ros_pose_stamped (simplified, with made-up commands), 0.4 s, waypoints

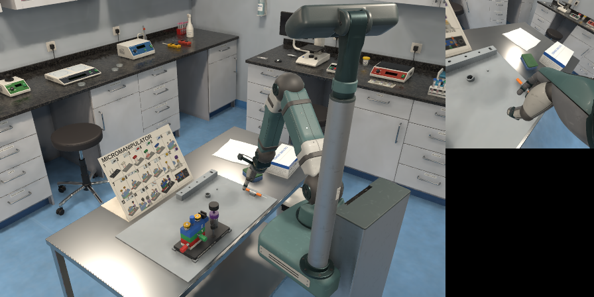R 546 -177 127, 18 36 -91, 53 -82 -22, 22, tips 15 21 125, 15 72 126, 6 44 74. Base. Camera -471 875 1125, 65 -58 -49, -67 -74 0
pose: {position: {x: 0.5455, y: -0.1775, z: 0.1266}, orientation: {x: -0.944, y: -0.256, z: -0.139, w: 0.154}}
gripper: {position: 0.0221}
thumb: {thumb_x: 0.0149, thumb_y: 0.0210, thumb_z: 0.1247}
index: {index_x: 0.0148, index_y: 0.0724, index_z: 0.1255}
middle: {middle_x: 0.0065, middle_y: 0.0438, middle_z: 0.0743}
base: {forward: 0.0000, left: 0.0000, turn_left: 0.000}

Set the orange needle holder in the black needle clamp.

pose: {position: {x: 0.5515, y: -0.2769, z: 0.0639}, orientation: {x: -0.961, y: -0.048, z: -0.193, w: 0.191}}
gripper: {position: 0.0216}
thumb: {thumb_x: 0.0149, thumb_y: 0.0203, thumb_z: 0.1247}
index: {index_x: 0.0146, index_y: 0.0721, index_z: 0.1255}
middle: {middle_x: 0.0064, middle_y: 0.0440, middle_z: 0.0745}
